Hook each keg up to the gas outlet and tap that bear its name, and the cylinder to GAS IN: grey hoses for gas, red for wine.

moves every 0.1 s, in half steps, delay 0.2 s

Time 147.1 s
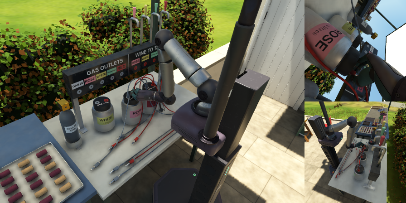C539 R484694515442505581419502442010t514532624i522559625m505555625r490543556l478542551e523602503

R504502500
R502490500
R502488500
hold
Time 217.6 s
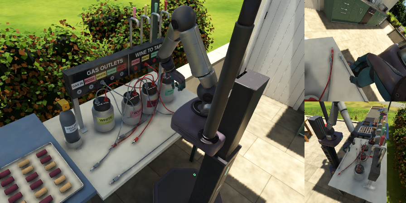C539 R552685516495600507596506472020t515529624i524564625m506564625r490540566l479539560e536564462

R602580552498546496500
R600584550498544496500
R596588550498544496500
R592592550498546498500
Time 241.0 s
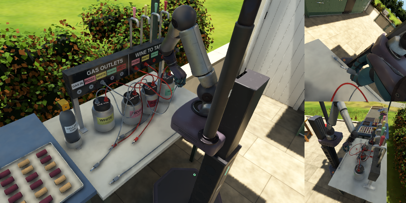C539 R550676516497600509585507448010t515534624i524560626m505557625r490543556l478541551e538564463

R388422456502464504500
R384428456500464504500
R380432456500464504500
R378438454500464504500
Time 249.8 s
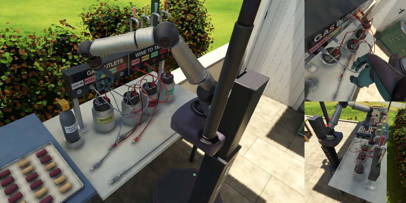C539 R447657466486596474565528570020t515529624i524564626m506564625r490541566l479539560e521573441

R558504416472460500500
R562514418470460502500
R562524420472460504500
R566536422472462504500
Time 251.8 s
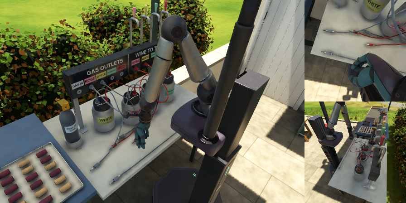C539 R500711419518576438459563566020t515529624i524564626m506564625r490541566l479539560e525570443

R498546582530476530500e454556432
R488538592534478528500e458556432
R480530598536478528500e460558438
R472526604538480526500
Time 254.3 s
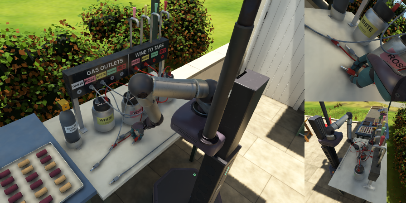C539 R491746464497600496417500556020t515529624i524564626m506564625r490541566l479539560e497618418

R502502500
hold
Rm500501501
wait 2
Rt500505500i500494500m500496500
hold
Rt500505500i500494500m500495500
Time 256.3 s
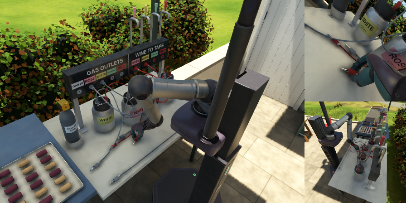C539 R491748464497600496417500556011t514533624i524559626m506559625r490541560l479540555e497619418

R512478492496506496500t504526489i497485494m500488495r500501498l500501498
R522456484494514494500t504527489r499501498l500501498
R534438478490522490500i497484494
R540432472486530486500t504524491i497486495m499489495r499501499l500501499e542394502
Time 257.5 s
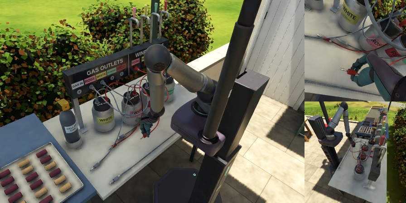C539 R506727455512597477451526583010t513533624i525558626m507559625r490543556l478542551e512588420

R550454490490542478500t504526490i496485494m499488494
R550452492490542478500t505529489i497484494m499487494
R550450496492544476500t505529488
R550446500492544476500
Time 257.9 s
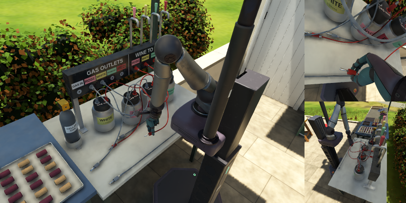C539 R514720452516593467476536590010t513533624i524558626m507559625r490543556l478542551e521578420

R550442506494544478500
R550438512496544478500
R550434518498544478500
R550428524498544478500
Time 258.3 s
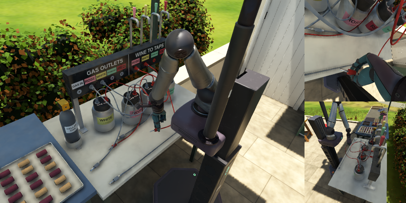C539 R522710452518589459504541591010t513534624i525558626m507559625r490543556l478542551e530572418

R552422532500544480500
R554414542502544480500
R554408556506544482500
R554402568508544482500
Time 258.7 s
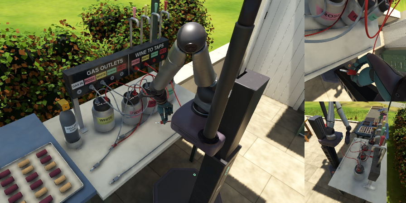C539 R530698456517587453532540586010t513534624i525558626m507559625r490543556l478542551e539566418

R550400582510540486500
R546402592512536488500
R540408602514530492500
R534416610516526494500
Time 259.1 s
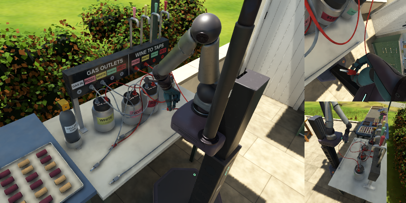C539 R538682467514587453555533577010t513534624i525558626m507559625r490543556l478542551e551560423

R528424618518522498500
R522432624518518500500
R518442630520514504500
R512450634520512506500
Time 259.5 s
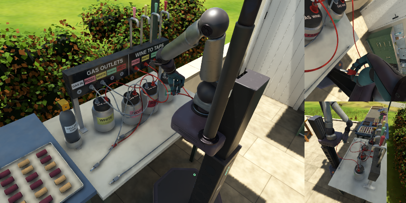C539 R543669485509591459567525570010t513534624i525558626m507559625r490543556l478542551e558556428

R507462636520510508500
R501470640518510508500
R497480640518508510500
R493488642518508510500
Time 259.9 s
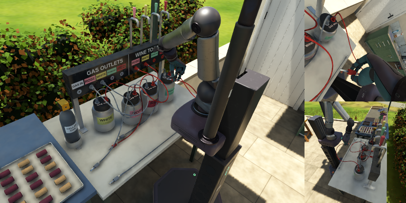C539 R545660510502595469571520567010t513534624i525558626m507559625r490543556l478542551e549558434

R491496640516508510500
R487502640516508512500
R481510640516510512500
R477518638516510512500
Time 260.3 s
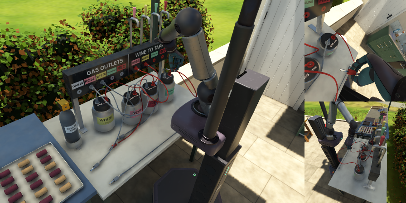C539 R543659531497597477573518565010t513534624i525558626m507559625r490543556l478542551e539561443

R474528634514512510500
R468536630514514510500
R462546622514516508500
R456554610512516506500
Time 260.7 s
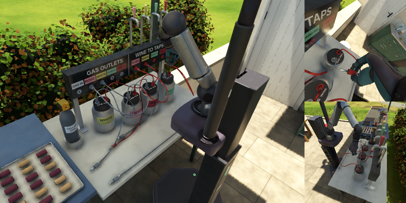C539 R539662554490598485576518562010t513534624i525558626m507559625r490543556l478542551e528569459

R456558590510514504500
R458556568
R472540542
R484520520502502500500
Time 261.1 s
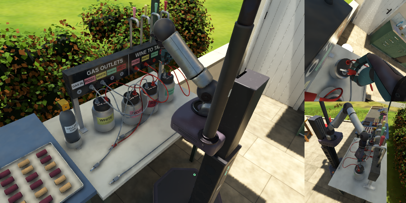C539 R532671572486599491581516556010t513534624i525558626m507559625r490543556l478542551e520581475

R496506506
hold
hold
hold
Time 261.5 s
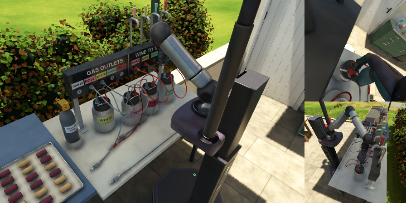C539 R529675576486599493582516555010t513534624i525558626m507559625r490543556l478542551e517586479

hold
hold
R502498498
hold
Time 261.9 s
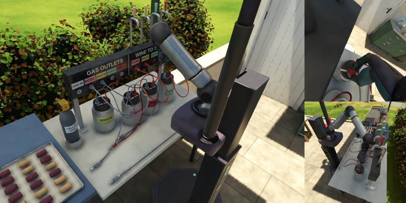C539 R529675576486599493582516555010t513534624i525558626m507559625r490543556l478542551e517586479

hold
hold
R496500506502504502500
R490500512502506502500
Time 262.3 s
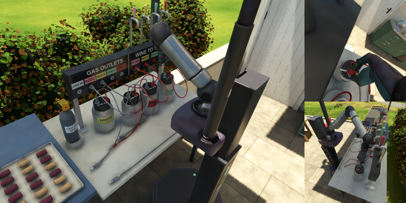C539 R529675576486599493582516555010t513534624i525558626m507559625r490543556l478542551e517586479

R486502518502508504500
R486502520502508504500
R488502518502508502500
R488500516
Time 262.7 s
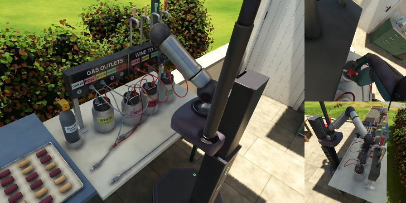C539 R527675578485599494583516553010t513534624i525558626m507559625r490543556l478542551e516587480

R488498514
R490500512
R492500508
hold
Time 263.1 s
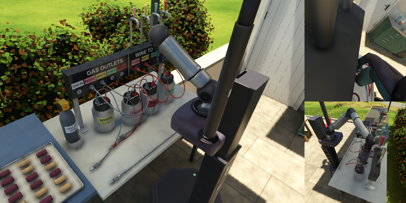C539 R524675581484599496585516550010t513534624i525558626m507559625r490543556l478542551e515590483

hold
hold
hold
R502496500502498502500
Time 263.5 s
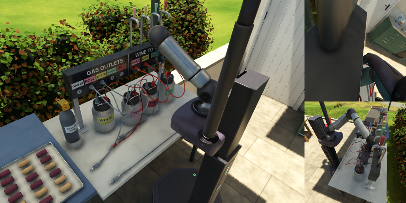C539 R523676581484599495585516550010t513534624i525558626m507559625r490543556l478542551e515591484

R500496502502498504500
R496494504504498504500
R492494508504498504500
R488494510506498506500
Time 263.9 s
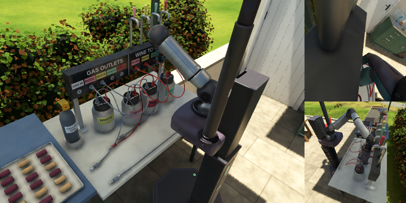C539 R523675582483598496584517551010t513534624i525558626m507559625r490543556l478542551e516590483

R486494512506498508500
R480494516508498508500
R476494518510498510500
R478496516512500512500
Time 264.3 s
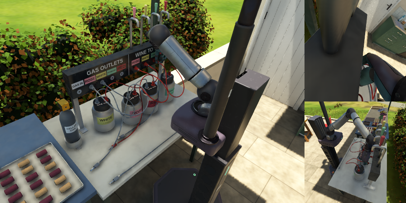C539 R522675583480598498584518552010t513534624i525558626m507559625r490543556l478542551e516590483

R476494516514500516500
R474494520
R472496520508498510500
R474496518
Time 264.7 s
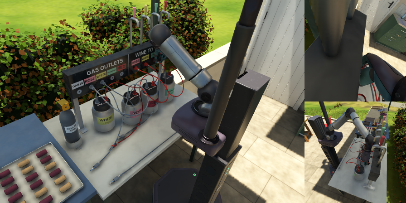C539 R521675584475597503583520552010t511534624i525558627m506559625r490543556l478542551e516590483

R482496512504498504500
hold
hold
R486496508
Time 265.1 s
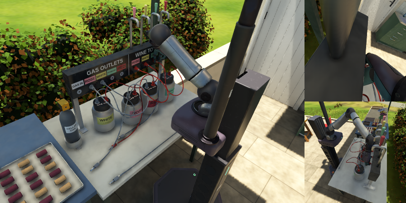C539 R519675586473596505583520552010t512534624i525558627m506559625r490543556l478542551e516590484

R496496498
R504496490
R506496488
R506496490
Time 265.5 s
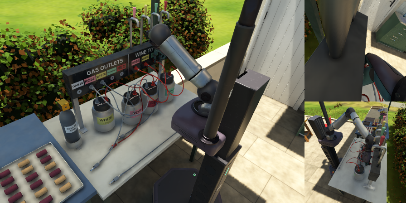C539 R519675586473596505583520553010t512534624i525559627m506559625r490543556l478542551e516590483

hold
Rt503528488i495482493
hold
hold
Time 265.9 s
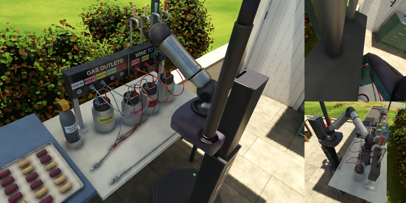C539 R519675585472596506582520553010t514534624i526559627m507559625r490543556l478542551e517588482

R502496496t501515495i497491497m499493497
R502496498t501500500i500499500m500499500
Rt500498500i500502500m500502500
Rt500496500i500504500m500504500
Rt500493499i500511499m500508499r500499502l500499501
Rt500495500i499508499r500498506l501497503
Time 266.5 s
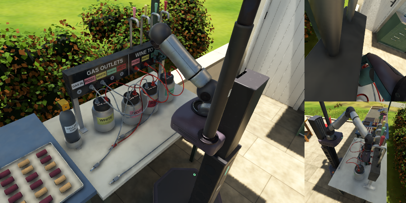C539 R519674585472596506582521553015t514531625i526562627m507562625r490543556l478542551e517588482

Rt501498500i498503499m500502500r500499504l500499504
Ri498498499r500499503l500499503
R506496494t501504499i498495499m500499500r500499506l501499506
R514490488t501511498i499492499m500497499r500499504l501499504
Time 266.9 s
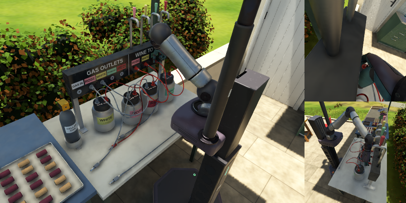C539 R519674585472596506582521553026t515527624i525569626m507567625r490541560l478540554e517588482

R526482478t500504499i499497499m500498499r500500504l501500504
R540474468t501510497i499495498m499495498r500501499l500501499
R550466454500496500500t499495501i500502500m500500501r500500501l500500501
R556460442498488502500r500500501
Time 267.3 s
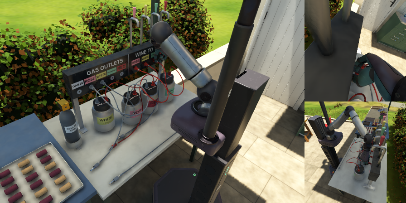C539 R521673583472596506582521554014t515534623i523562625m507564624r490540565l479539559e518586480

R554456430496478502500t499493502
R546456418492468504500
R532460408490460502500
R518464402488456502500
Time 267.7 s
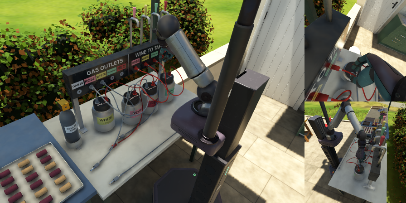C539 R530666573471596503577522559019t515530624i523564625m506564625r490540566l479539559e524576473

R506468398486454502500
R496472396486452502500
R488476392484452502500
R480478388484454502500
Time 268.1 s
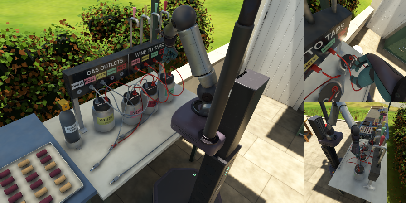C539 R532660557470595489560527575020t515530624i523564625m507564625r490540566l479539560e538564463

R474480384484454502500
R468482380484454502500
R462486376484454502500
R456488374484456504500
